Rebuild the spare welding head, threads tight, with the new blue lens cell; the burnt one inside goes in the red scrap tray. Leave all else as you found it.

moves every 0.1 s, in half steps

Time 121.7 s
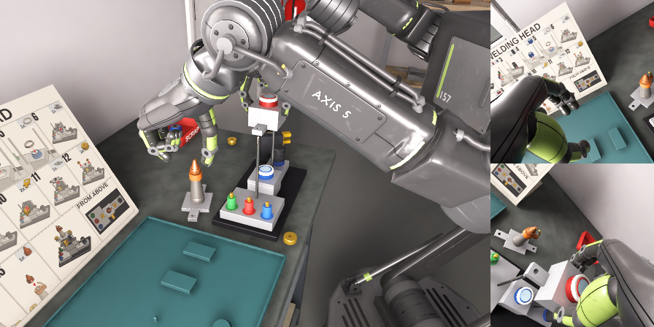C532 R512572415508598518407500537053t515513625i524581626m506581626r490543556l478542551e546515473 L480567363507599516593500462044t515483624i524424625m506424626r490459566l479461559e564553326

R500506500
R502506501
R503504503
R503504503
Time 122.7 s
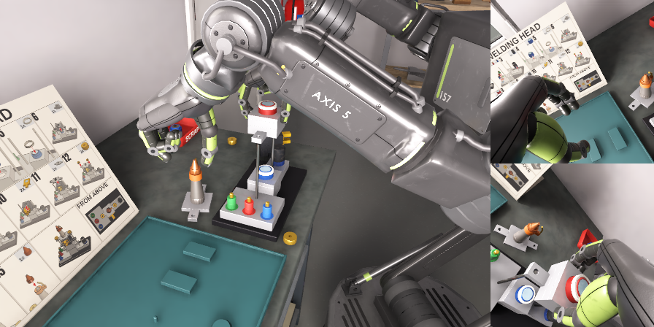C532 R512575415509598520407501537053t515513625i524581626m506581626r490543556l478542551e545517471 L480567363507599516593500462044t515483624i524424625m506424626r490459566l479461559e564553326

R502502501
R502506501
R503506503
R503506503
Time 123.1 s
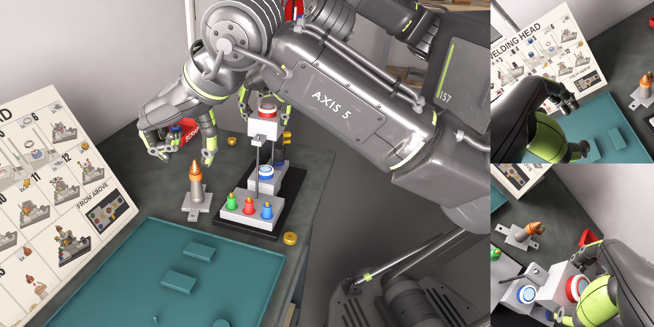C532 R512577415509598520407501537053t515513625i524581626m506581626r490543556l478542551e545518471 L480567363507599516593500462044t515483624i524424625m506424626r490459566l479461559e564553326

R501506503
hold
hold
hold
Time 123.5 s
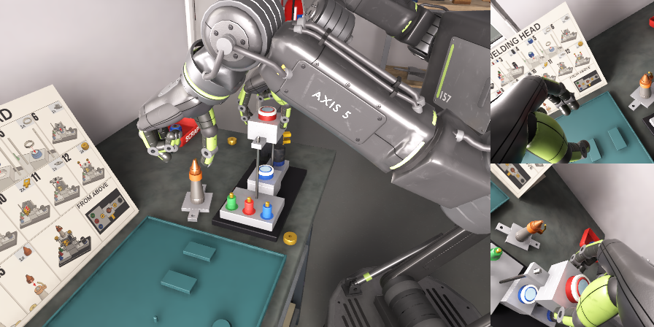C532 R512578415509598520407501537053t515513625i524581626m506581626r490543556l478542551e544519471 L480567363507599516593500462044t515483624i524424625m506424626r490459566l479461559e564553326

R503516503
R505536504
R503544503
R501542503
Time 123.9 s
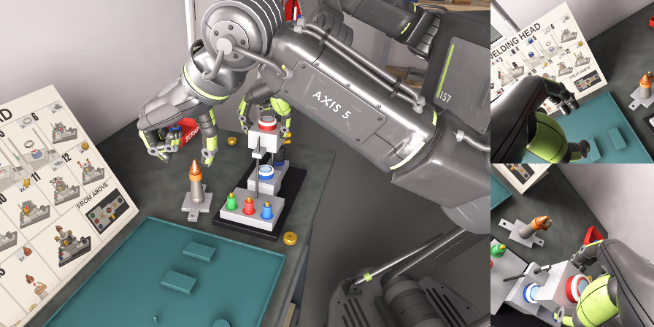C532 R512585415509598520407501537053t515513625i524581626m506581626r490543556l478542551e543522471 L480567363507599516593500462044t515483624i524424625m506424626r490459566l479461559e564553326

R504544501
R504542501t502544486i499478496
R503542503
R501540503
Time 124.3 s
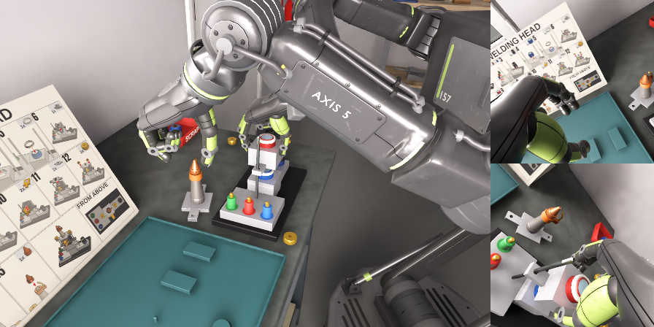C532 R512595415509598520407501537053t515513625i524581626m507582626r490543556l478542551e541527470 L480567363507599516593500462044t515483624i524424625m506424626r490459566l479461559e564553326

R502528501
R502512501
R501506503
R503504503
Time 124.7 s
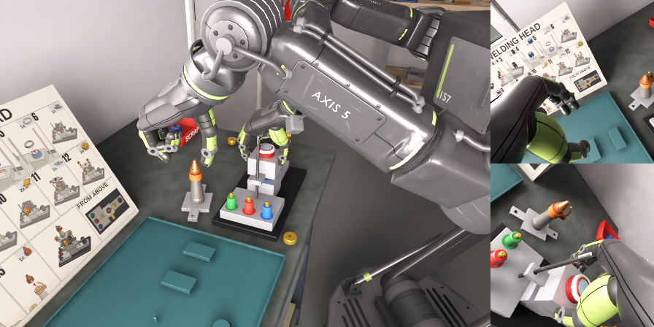C532 R512600415509598520407501537053t515513625i525581626m507582626r490543556l478542551e540529469 L480567363507599516593500462044t515483624i524424625m506424626r490459566l479461559e564553326

R503502503
hold
hold
hold
R502498501
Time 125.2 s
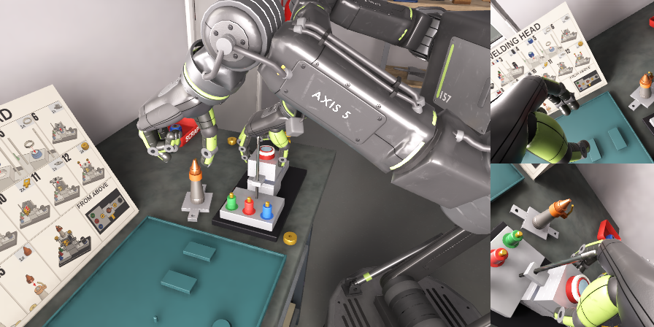C532 R512601415509598520407501537053t515513625i525581626m507582626r490543556l478542551e540530469 L480567363507599516593500462044t515483624i524424625m506424626r490459566l479461559e564553326

R502502501
R502504501500502500500
R502506501t502534492i498484498m499482496
R502506501500500500500t500512499i499494500m500494499
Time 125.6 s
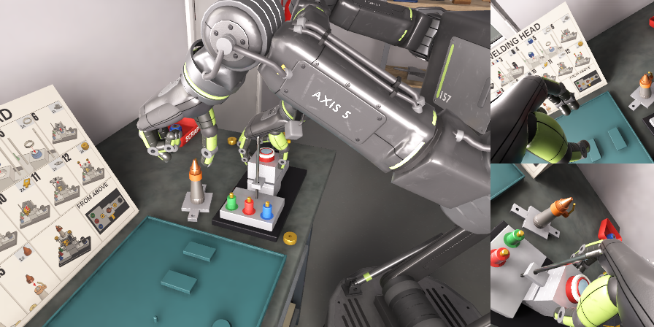C532 R512603415509598520407501538054t515513625i525581626m507582626r490543556l478542551e540531468 L480567363507599516593500462044t515483624i524424625m506424626r490459566l479461559e564553326

R501506503t500499500i500501500m500501500
Rt500497500i500503500m500503500
Rt500496499i500505500m500505500
Rt500484498i500516499m500516499r500498504l500498504
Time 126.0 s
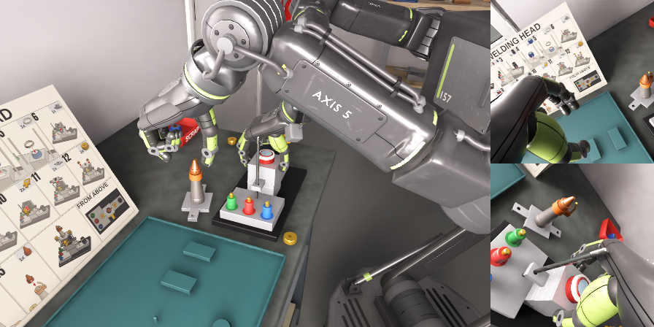C532 R512603415509598520407500538060t515509624i524585626m507585626r490543556l478542551e540531468 L480567363507599516593500462044t515483624i524424625m506424626r490459566l479461559e564553326

Rt500487499i500512499m500512499r500499503l500499503
Rt501493500i500505500m500505500r500498507l501498506
Rt500501501i499497500m500497500r500500504l501500503
Rt500503500r500500504l500500503
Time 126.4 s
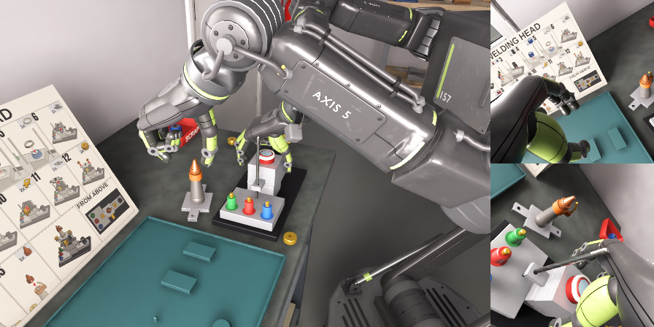C532 R512604415509598520407501538081t515498624i524594625m507594625r490541562l478540556e540531468 L480567363507599516593500462044t515483624i524424625m506424626r490459566l479461559e564553326

Rt500503500r500500502l500500502
R502496501r500500502
R502480501
R501460503r500500502l501500501
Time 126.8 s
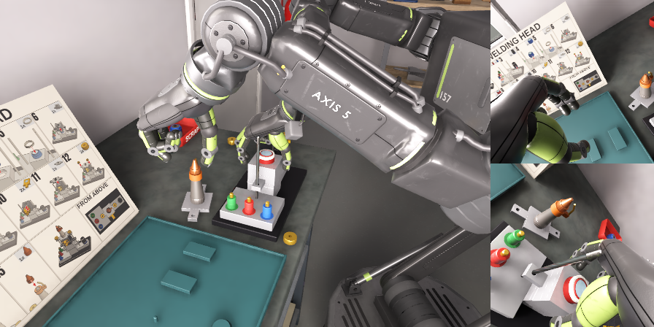C532 R512601415509598520407501538076t515501624i523592625m507593625r490541564l478540558e540531468 L480567363507599516593500462044t515483624i524424625m506424626r490459566l479461559e564553326

R501442503r500499501
R501428503r500499501
R501422503l500499501
R503422503t500495500i500505500m500505500
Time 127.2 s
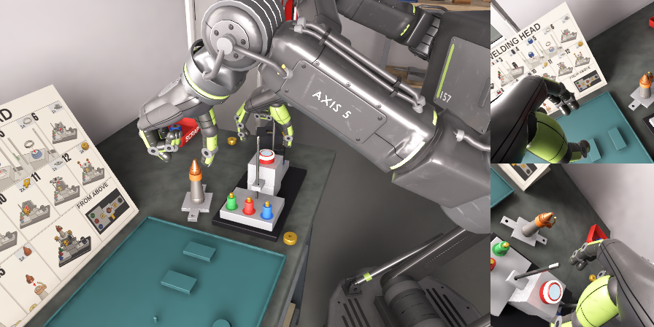C532 R512586415509598520407501538076t515501624i523592625m507593625r490540566l479539559e542523470 L480567363507599516593500462044t515483624i524424625m506424626r490459566l479461559e564553326

R504420508500498500500t500486499i500513499m500514500
R505424518497494501500
R511450552494488500500i500508499
R517478585492482499500e515482610
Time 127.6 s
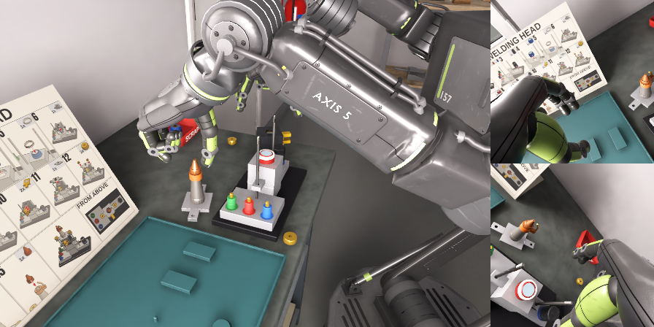C532 R514574422507598518405501532096t515488623i524606624m507606625r490540566l479539560e545516478 L480567363507599516593500462044t515483624i524424625m506424626r490459566l479461559e564553326

R519492605491480501500
R521498607491478501500
R522504603491478501500
R521510599491480501500
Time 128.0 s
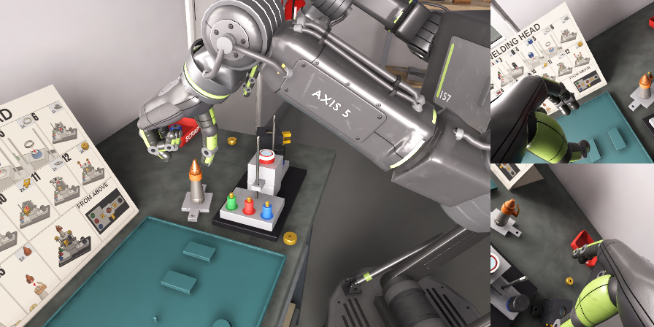C532 R518574444503599512401501516096t515487623i524606624m507606625r490540566l479539560e552517507 L480567363507599516593500462044t515483624i524424625m506424626r490459566l479461559e564553326

R522522597492480499500
R518538594494480500500
R518556583493480502500
R514572567491480501500
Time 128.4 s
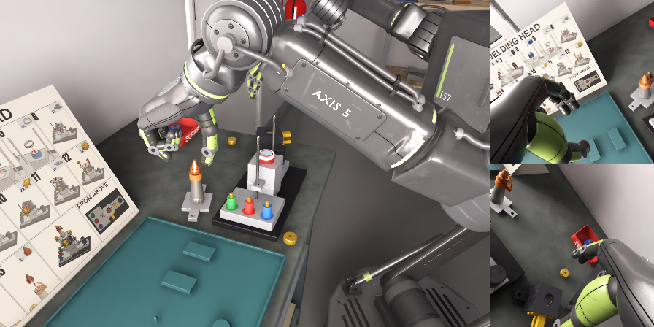C532 R521584463501600507400501500096t515487623i524606624m507606625r490540566l479539560e565529532 L480567363507599516593500462044t515483624i524424625m506424626r490459566l479461559e564553326

R511584550492480499500
R508590534492480499500
R507582519493482502500e536542532
R505568510493486502500
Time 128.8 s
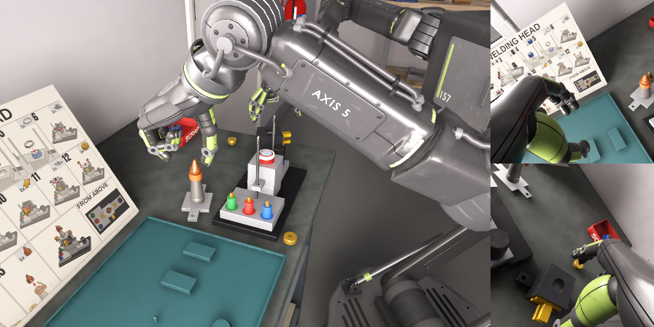C532 R522602469500600501401500486096t515487623i524606624m507606625r490540566l479539560e575542543 L480567363507599515593500462044t515483624i524424625m506424626r490459566l479461559e564553326

R503538503
hold
hold
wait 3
R501496496
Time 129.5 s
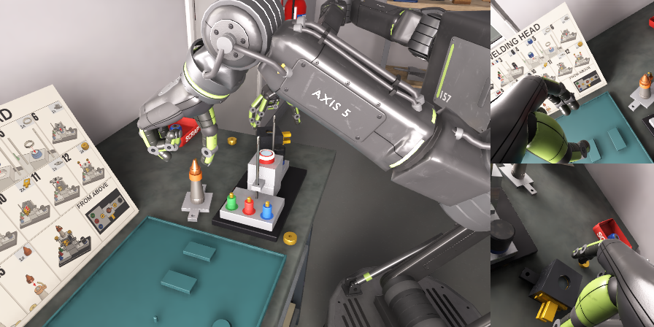C532 R522606470500600500401500484096t515487623i524606624m507606625r490540566l479539560e577545544 L480567363507599515593500462044t515483624i524424625m506424626r490459566l479461559e564553326

hold
hold
hold
R503514499
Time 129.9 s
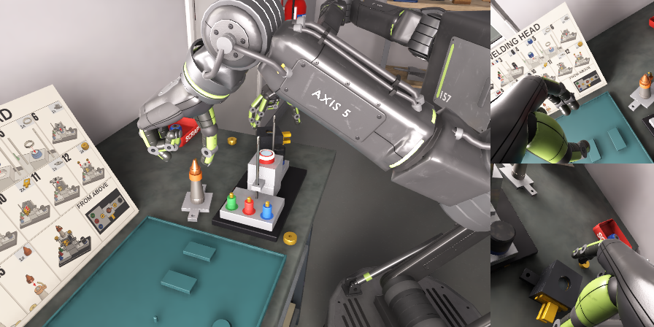C532 R522606469500600500401500484096t515487623i524606624m507606625r490540566l479539560e576544544 L480567363507599515593500462044t515483624i524424625m506424626r490459566l479461559e564553326

R500530500
R500536500
R501530498t500505501i500495501m500494500
R503518499t500512501i500488501m500488500
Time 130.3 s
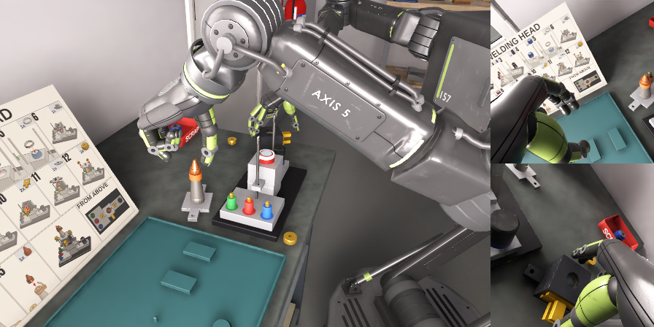C532 R522613469500600500401500485096t515488623i524605625m507605625r490540566l479539560e575547543 L480567363507599515593500462044t515483624i524424625m506424626r490459566l479461559e564553326

R503508499t500514501i500487501m500488500
Rt500513500i500488500m500488500
Rt500506501i500498500m500498500
Rt501527501i499488502m499488500r500500498l500501498
Rt503551494i498475501m499476497r500500497l501500497
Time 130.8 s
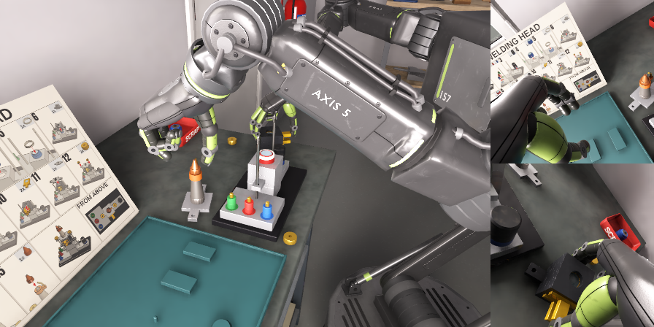C532 R522614469500600500401500484083t515498624i524596625m507596625r490540566l478539559e574547543 L480567363507599515593500462044t515483624i524424625m506424626r490459566l479461559e564553326

Rt505568483i498465499m499467494r500500497l501501497
R502498501i498464498m499467494r500500497l501501497
Rt506568480i498463497m499465493r500500497
Rr500500497l500500498
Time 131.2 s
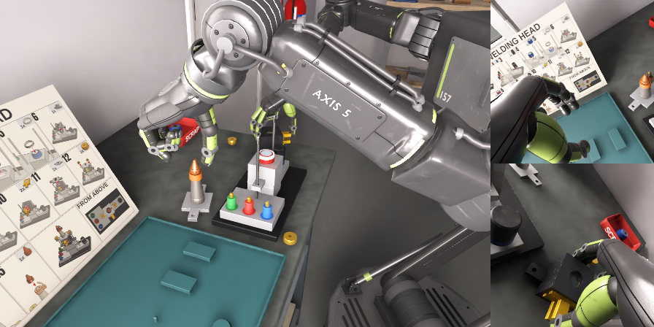C532 R522614469500600500401500484081t515500625i523595626m506596625r490540562l479540555e575547543 L480567363507599516593500462044t515483624i524424625m506424626r490459566l479461559e564553326

Rr500500497l500500498
Ri498463497l500500498
Rr500501497l500501498
Rl500501498
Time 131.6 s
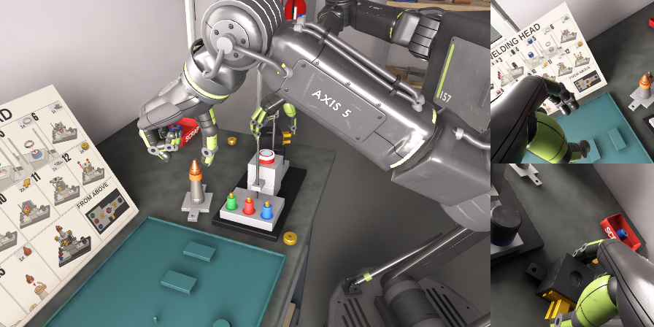C532 R522614469500600500401500484081t515500625i523595626m506595625r490541558l479541553e575547543 L480567363507599516593500462044t515483624i524424625m506424626r490459566l479461559e564553326

Rl500501498
R502486501r500501499
R502470501l500501499
R501442496499504502500r499501499
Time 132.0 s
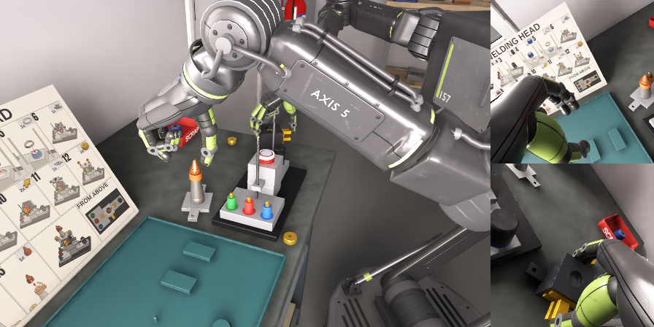C532 R522610470501600500401501485081t515500625i523595626m506595625r490542557l478542551e575547544 L480567364507599515593499462044t515483624i524424625m506424626r490459566l479461559e564553326

R502422494499510502500r499501499
R501406490499514502500r499501499e493462489
R500398485500516500500e486450483
R498396479502516501500m500465493
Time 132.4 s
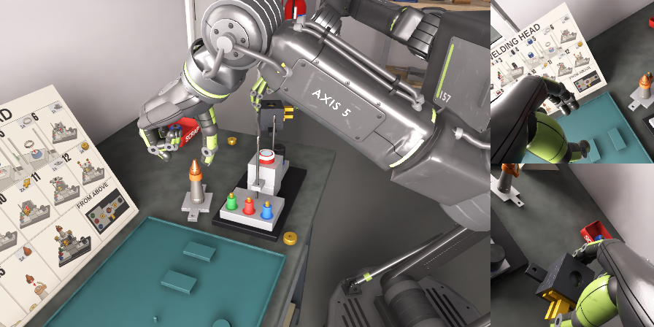C532 R522591468500600499400500496081t515500625i523595626m506595625r489543556l478542551e574539542 L480567363507599515593500462044t515483624i524424625m506424626r490459566l479461559e564553326

R497398470502516501500r500501500
R496402459500516500500
R497408449500518500500
R495416436500518500500
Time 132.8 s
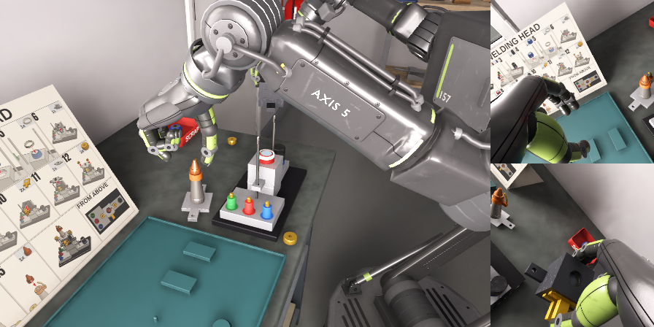C532 R521572459500600500400500509081t515500625i523595626m507595625r490543556l478542551e567527533 L480567364507599515593499462044t515483624i524424625m506424626r490459566l479461559e564553326

R493428422500518500500
R492446412499516502500e455436404
R492464405501516503500
R492478401502518501500
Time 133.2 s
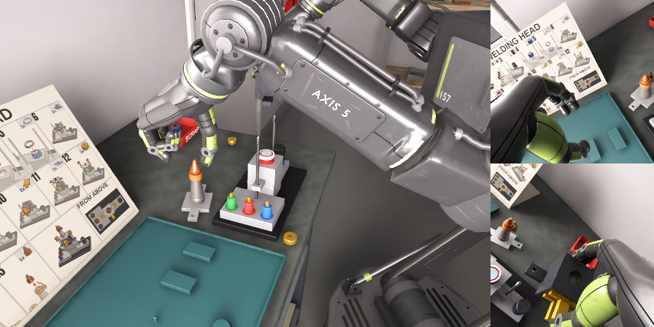C532 R519562439500600500402500521081t515500625i523595626m507595625r490543556l478542551e557514513 L480567363507599515593500462044t515483624i524424625m506424626r490459566l479461559e564552326

R492488399500518500500
R492494401499516502500
R492496405499516502500
R495512429499514502500
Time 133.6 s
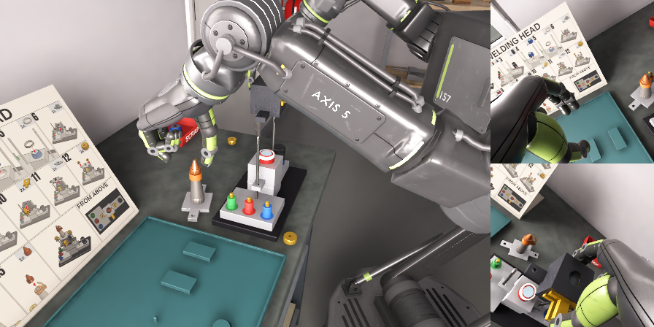C532 R517562418500600500406500533081t515500625i524595626m507595625r490543556l478542551e550510489 L480567363507599516593500462044t515483624i524424625m506424626r490459566l479461559e564553326

R497526457497510501500
R499520485
hold
hold
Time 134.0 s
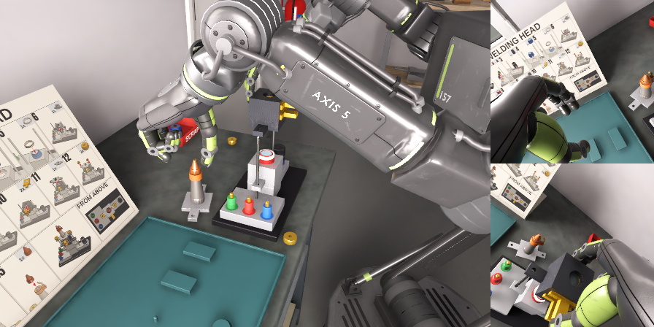C532 R516567414500600499407501536081t515500625i524595626m507595625r490543556l478542551e548512482 L480567363507599516593500462044t515483624i524424625m506424626r490459566l479461559e564553326

R503494503
Rt506567480
hold
hold
hold
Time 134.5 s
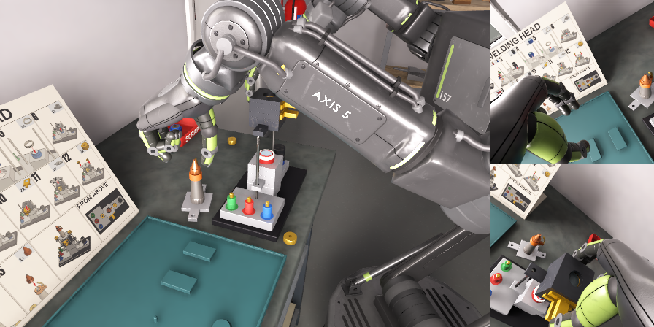C532 R516567414500600499407500536081t515500625i524595626m507595625r490543556l478542551e548512482 L480567363507599516593500462044t515483624i524424625m506424626r490459566l479461559e564553326

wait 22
Ri498462497
hold
hold
Rt507567480
Ri497463497m498465493
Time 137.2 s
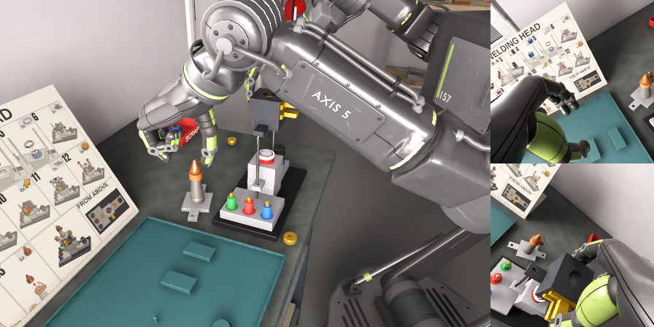C532 R516567414500600499407500536081t515500625i524595626m507595625r490543556l478542551e548512482 L480567363507599516593500462044t515483624i524424625m506424626r490459566l479461559e564553326

hold
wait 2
Rt505567480
hold
R501498503500502500500t504567480
